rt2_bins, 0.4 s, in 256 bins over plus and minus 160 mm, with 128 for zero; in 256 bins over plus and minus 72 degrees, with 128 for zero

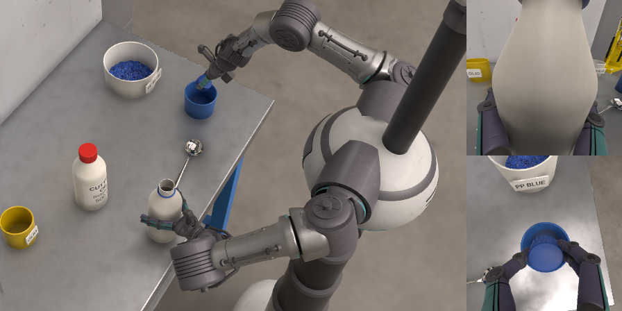R 449 -213 102, 42 -3 -91, -7 -100 0, 28, tips 0 -19 95, 8 19 96, -8 21 96. L 361 144 93, 97 -25 -7, -25 -97 0, 83, tips 0 51 96, 8 -50 96, -8 -50 97. Camera 32 814 1335, 17 -57 -81, -89 -44 13

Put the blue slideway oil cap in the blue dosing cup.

0 130 128 124 128 128 128 213 128 128 128 128 128 128 128 128 128 124 129 129 128 128 128 0 128 128 128 128 128 128 128 128 128
